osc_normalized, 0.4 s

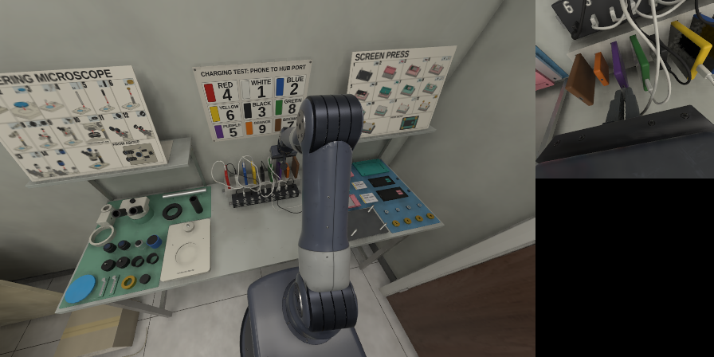R 639 -56 182, 47 0 -88, -1 100 0, 6. Base. Head -12 48. Camera 17 137 762, 65 -14 -74, -21 -98 0

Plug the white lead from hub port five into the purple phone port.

[0.001, 0.003, -0.023, -0.006, 0.006, 0.000, 1.00, 0.000, 0.000, 0.000, 0.000, 0.000]
